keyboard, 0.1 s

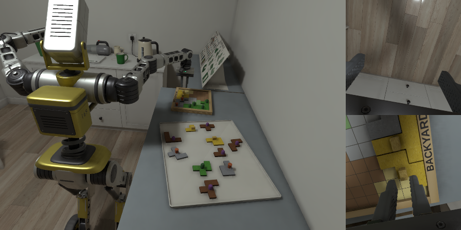R 100 566 1250, 0 100 0, -99 0 13, 20. L -606 450 1222, 0 100 0, -100 0 9, 110. Base. Camera 644, 2 54 84, 100 -4 0

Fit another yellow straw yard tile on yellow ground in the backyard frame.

R> r6
